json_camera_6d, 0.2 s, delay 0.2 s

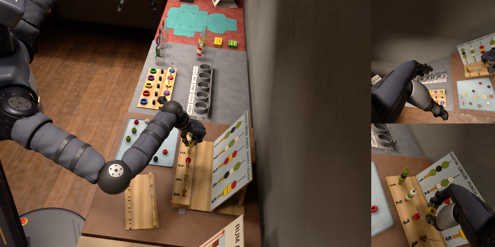R 19 71 1412, -9 77 64, 85 -28 45, 15, tips 15 31 124, 23 60 125, 6 63 125, -11 42 56, -22 42 51. L -166 -393 1272, -9 77 64, -94 15 -31, 96, tips 15 12 123, 21 -106 124, 4 -106 125, -13 -107 122, -28 -104 102. Base. Camera 1977, 9 -77 -64
{"right": {"position": [0.019, 0.071, 1.412], "rotation": [-0.526, -0.579, 0.623, 0.846, -0.281, 0.453], "gripper": 0.015, "thumb": [0.015, 0.031, 0.124], "index": [0.023, 0.060, 0.125], "middle": [0.006, 0.063, 0.125], "ring": [-0.011, 0.042, 0.056], "little": [-0.022, 0.042, 0.051]}, "left": {"position": [-0.166, -0.393, 1.272], "rotation": [0.333, 0.625, -0.706, -0.939, 0.150, -0.310], "gripper": 0.096, "thumb": [0.015, 0.012, 0.123], "index": [0.021, -0.106, 0.124], "middle": [0.004, -0.106, 0.125], "ring": [-0.013, -0.107, 0.122], "little": [-0.028, -0.104, 0.102]}, "base": [0.000, 0.000, 0.000]}

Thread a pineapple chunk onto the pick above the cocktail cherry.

{"right": {"position": [0.016, 0.097, 1.433], "rotation": [-0.526, -0.579, 0.623, 0.846, -0.281, 0.453], "gripper": 0.000, "thumb": [0.016, 0.050, 0.118], "index": [0.022, 0.050, 0.122], "middle": [0.006, 0.054, 0.121], "ring": [-0.011, 0.043, 0.056], "little": [-0.022, 0.042, 0.052]}, "left": {"position": [-0.166, -0.393, 1.272], "rotation": [0.333, 0.625, -0.706, -0.939, 0.150, -0.310], "gripper": 0.096, "thumb": [0.015, 0.012, 0.123], "index": [0.021, -0.106, 0.124], "middle": [0.004, -0.106, 0.125], "ring": [-0.013, -0.107, 0.122], "little": [-0.028, -0.104, 0.102]}, "base": [0.000, 0.000, 0.000]}
